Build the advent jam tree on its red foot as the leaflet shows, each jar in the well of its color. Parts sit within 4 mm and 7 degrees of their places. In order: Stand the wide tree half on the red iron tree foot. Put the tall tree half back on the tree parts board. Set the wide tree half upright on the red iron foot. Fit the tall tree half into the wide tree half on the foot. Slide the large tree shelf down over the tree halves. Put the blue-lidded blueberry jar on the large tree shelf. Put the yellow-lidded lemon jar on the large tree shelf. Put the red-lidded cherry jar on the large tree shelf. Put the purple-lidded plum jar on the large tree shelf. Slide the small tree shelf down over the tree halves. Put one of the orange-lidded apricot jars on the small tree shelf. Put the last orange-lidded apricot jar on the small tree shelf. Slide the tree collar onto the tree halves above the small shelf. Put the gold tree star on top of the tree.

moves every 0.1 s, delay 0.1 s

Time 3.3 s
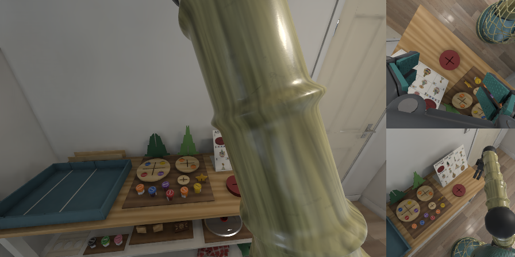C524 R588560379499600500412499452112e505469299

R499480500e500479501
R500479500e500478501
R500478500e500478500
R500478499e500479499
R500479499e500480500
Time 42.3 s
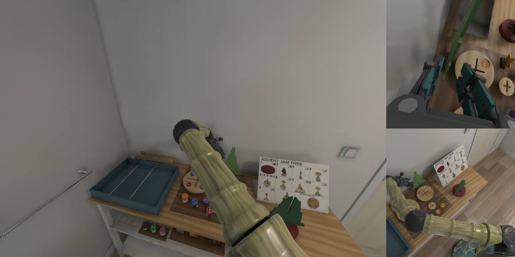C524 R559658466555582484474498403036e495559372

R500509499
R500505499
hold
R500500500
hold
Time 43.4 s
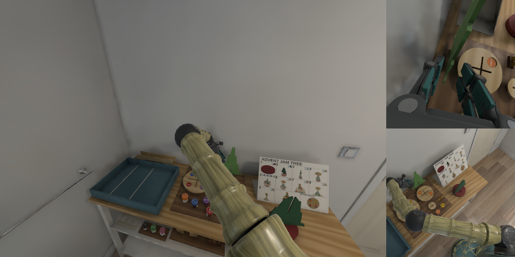C524 R561667466555582485474499403036e496564373

R511520496
R509517497
R508514497
R507512498
R506510498e500510501
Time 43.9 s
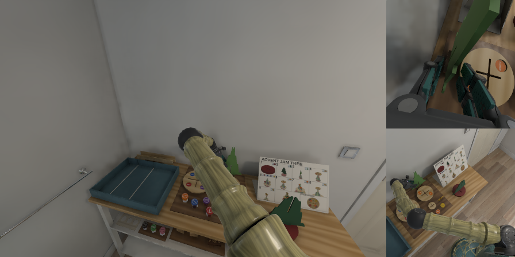C524 R567678464555582485474500403036e499570375

R504507498e499507500
R502504499
R500501499
hold
R499500499500499500464
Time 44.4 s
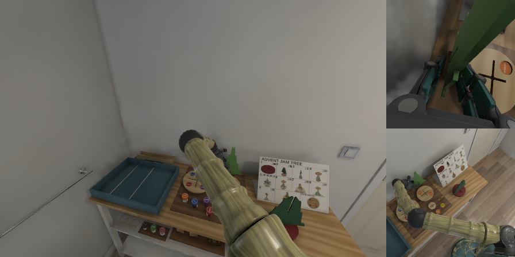C524 R569681464555582485474500403036e500572376

R500500500
R500499500
hold
hold
hold
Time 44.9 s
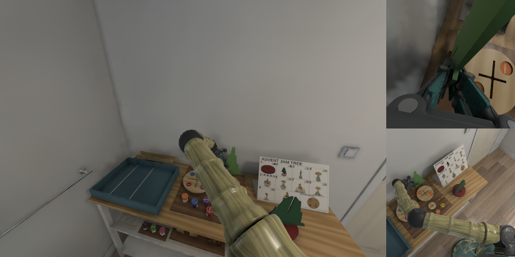C524 R569681464555582485475499403005e500572376

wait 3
R500497499
R499494499
R499489499
R500484499
R500480500
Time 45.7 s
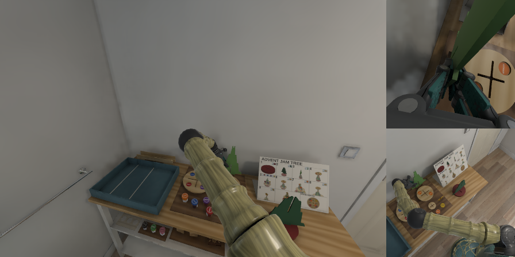C524 R568679464555582485475500403005e499570375

R499478500
R499482499
R500488499
R500495499
hold
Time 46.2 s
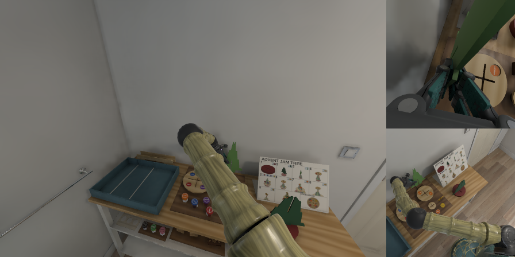C524 R569670464555582486475500403005e499563375

hold
R501494498500502499500
R503488495500504500500
R505478491500506500500
R508469487500509500500e499482496
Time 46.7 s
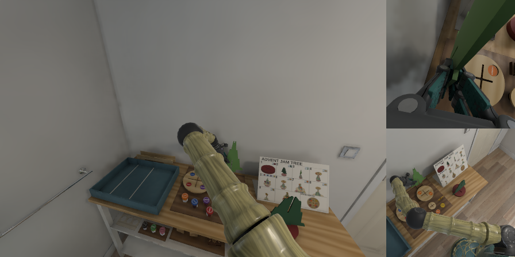C524 R569668463555582484472500404005e499562374

R512458481500515500500e502477496
R517451475500520499500e506471495
R520448470500523499500e510469496
R523450466499526500500e514471497
R526453462499528500500e517472498
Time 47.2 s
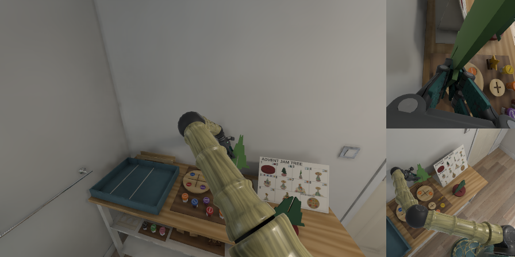C524 R577646452548582470446501416005e501548372

R528456460499530500500e520473498
R530463456499530500500e520476498
R533468453499530500500e522478498
R534475451499530499500e524480499
R535482449499530500500e525482499
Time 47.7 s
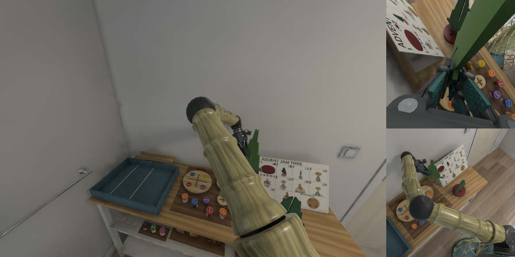C524 R592625430525582449410500456005e510533370

R537489448499528500500e527486501
R537494448499527500500e528488501
R535497449499524500500e527491502
R534498452499521499500e526492501
R530499457499516499500e524493501
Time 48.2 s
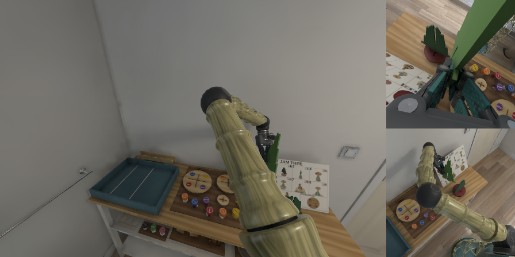C524 R611619403497582443400499505005e524525370

R526499463499511500500e520494500
R522499469500507500500e516495500
R519499473e512496499
R515499477e508497499
R513499480
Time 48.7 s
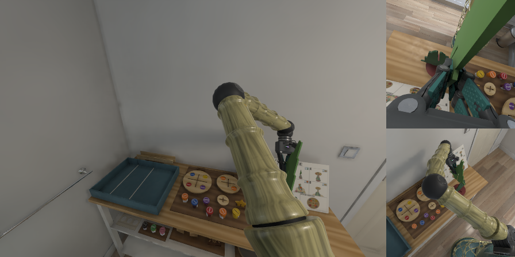C524 R625619384486582445403500524005e535521369

R511499483
R510499486
R507499489
R504499492
R502499495
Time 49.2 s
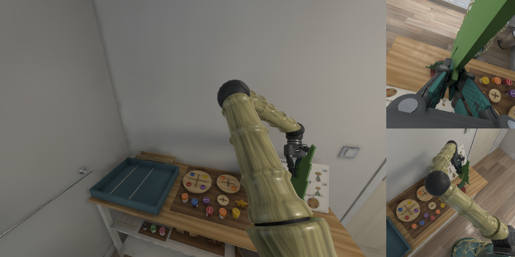C524 R631619376486582445403500524005e538519369

R502498497
R501499498
hold
hold
hold
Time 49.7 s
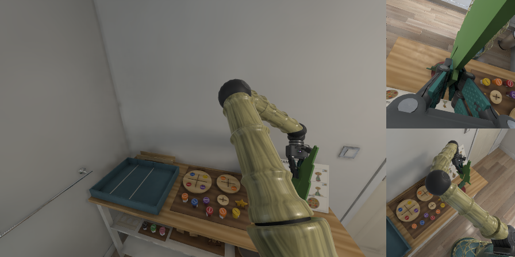C524 R633619375486582444403500524005e539519369

hold
R499502499
R499507499e500507504
R500516500e502512507
R500524500e505514508
R500534500e507518510
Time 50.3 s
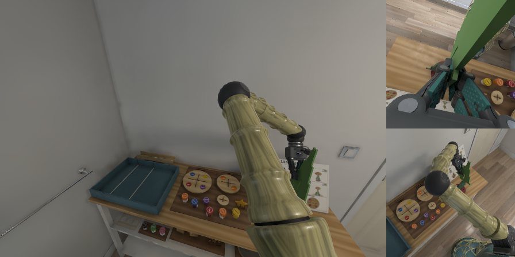C524 R633623375486582444403500524005e540521370

R500542500e508522511
R499546500500500500500e510525512
R499545499e510525511
R499536499e508519508
R500527499e506515506
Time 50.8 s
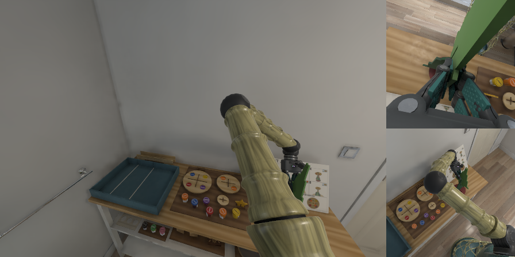C524 R633645375486581443403500524005e544534376

R499522499e505513505
R499524499e505514505
R499532500e506515505
R500539499e507518506
R500541495e508520506
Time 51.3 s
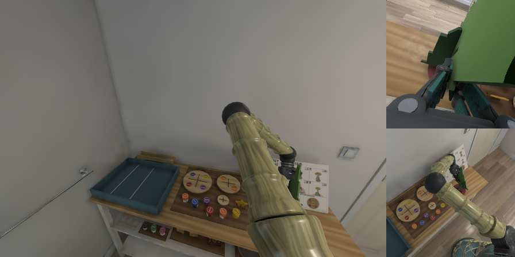C524 R633657376486581442403500523005e548542380

R500539493505501498500
R500537492
R501534492508500497500
R501532493509500497500
R501526492508501497500
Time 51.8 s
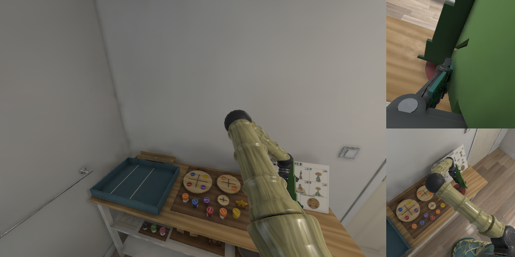C524 R634669377485579440403499524005e553551382

hold
hold
R500521490
hold
hold
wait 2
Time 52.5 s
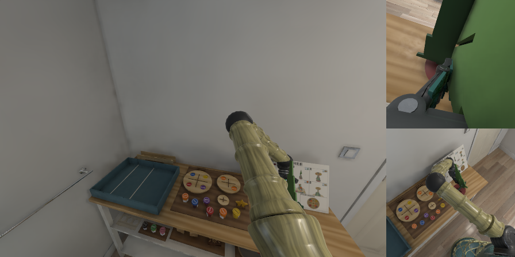C524 R634670377484578440403499525005e554552382

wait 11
R500518489
R500516489
R500512489
R500509490
R499507490
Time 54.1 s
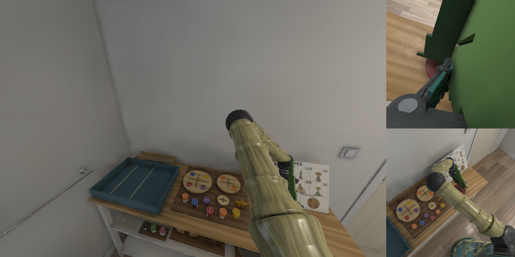C524 R634670377484580442403499525005e553550381

R498506490
R498505490
R498504491
R497503491
R496503492502499498500
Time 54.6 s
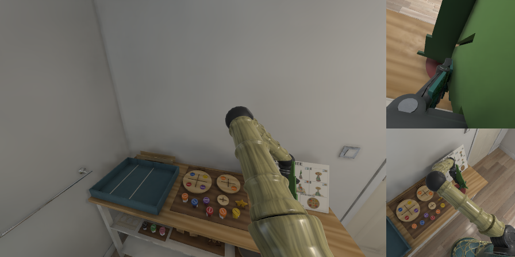C524 R633669376485582445403499524005e552546380

R496502492
R497502493501502499500
R497503494501502499500
R495502495501500499500
R495502496501500499500
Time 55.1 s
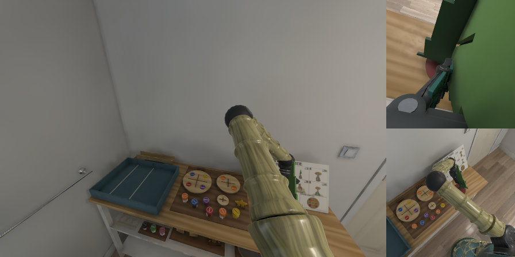C524 R632668376486583446403499524005e550545380

R496502496501502499500
R497501495
R498501495501501499500
R499501496
R501501496
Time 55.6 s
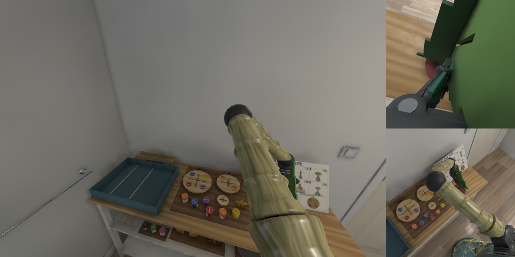C524 R632668375487583446403499523005e550544380

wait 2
R500502496
hold
R500503496
R500505496
R500507496
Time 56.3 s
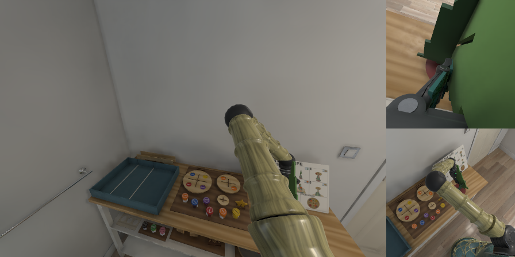C524 R632668375486583446403500524005e551544380

R500509497
R500511496501500499500
R500499499501500500500
hold
hold
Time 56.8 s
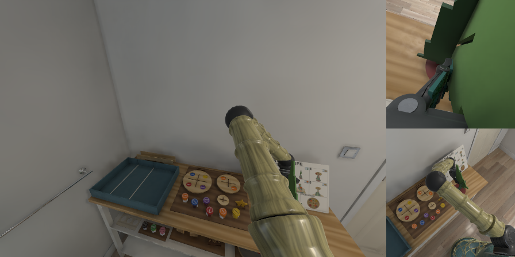C524 R633668376486582445403499524005e551545380

hold
hold
R499500499
R499508498
R498521496501500498500
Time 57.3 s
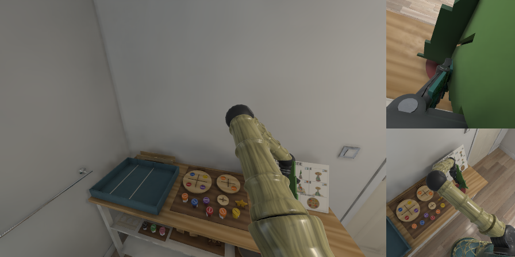C524 R633668375486582445403499524005e551544380

R498523495
R499517495505501497500
R500512495
R500508495507501497500
R500505495
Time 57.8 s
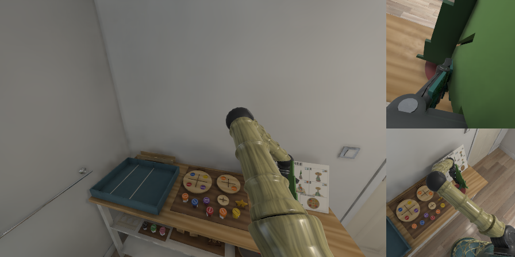C524 R633669376485580441403499524005e553547381

R501504495
R502503495
R502503495
R502502495
R503501495501500498500
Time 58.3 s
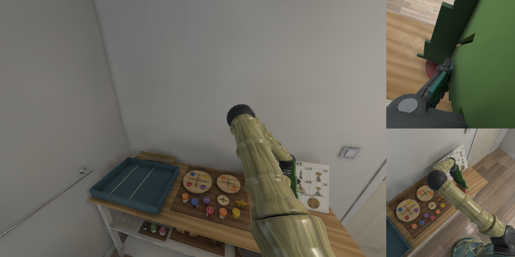C524 R633668375485582445403499525005e553544379

R502500495
R500500496500498498500
R498500496
R497500496
R498500496500500498500
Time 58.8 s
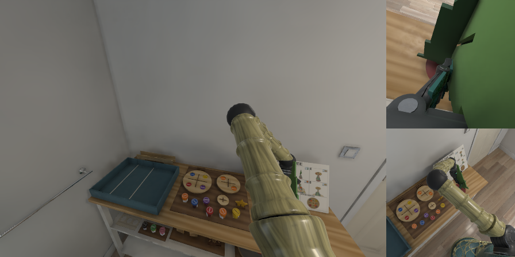C524 R633668375486583446403499524005e552543379

R498500496
hold
hold
hold
R499501497
R499503497
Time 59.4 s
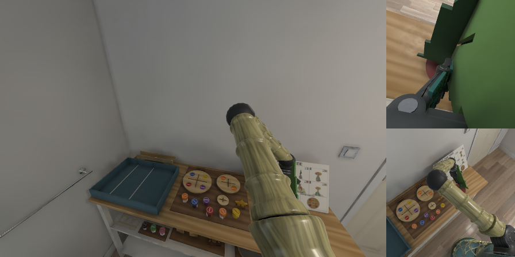C524 R632668375486583446403499524005e552542379

R499505496
R498507496
R500499500500500500500
hold
hold
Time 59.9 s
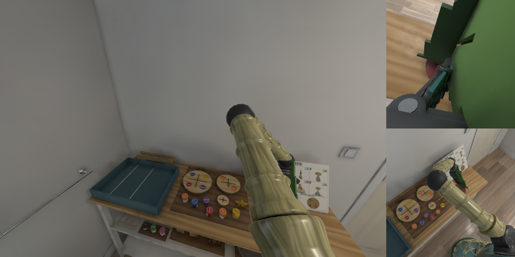C524 R633668375486583445403499524005e552543379

hold
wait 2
R499501498
R499502498
R499504498
R500507498
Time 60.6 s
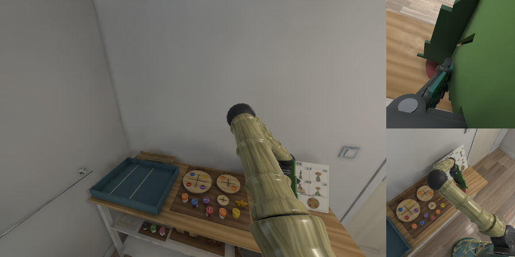C524 R633668375486583446403499524005e553543379

R500510497
R500513497
R500516496504500498500
R501518496
R501521495
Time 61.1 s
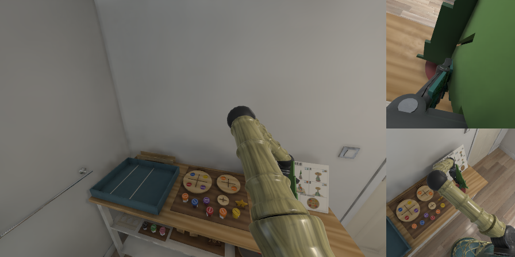C524 R633669376485580442403499524005e554546381

R501523495
R501523495507500497500
R501523495e497500500
R500521494
hold
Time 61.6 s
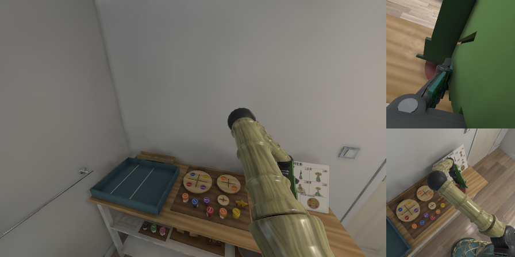C524 R634670376484579440403499524006e555549382

hold
hold
hold
hold
hold
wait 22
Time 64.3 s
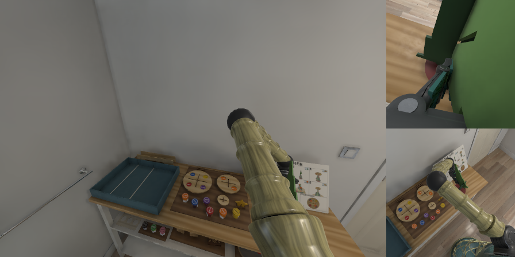C524 R634670376485579441403499524005e555549381

hold
hold
hold
hold
hold
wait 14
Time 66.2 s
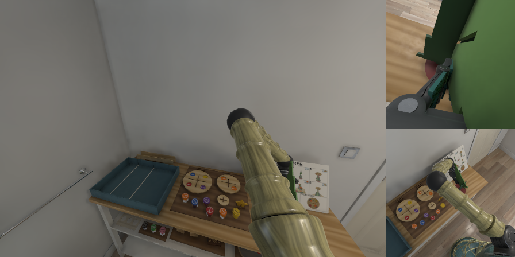C524 R634670376485579441403499524005e555549381

hold
hold
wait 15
R500518491
hold
hold
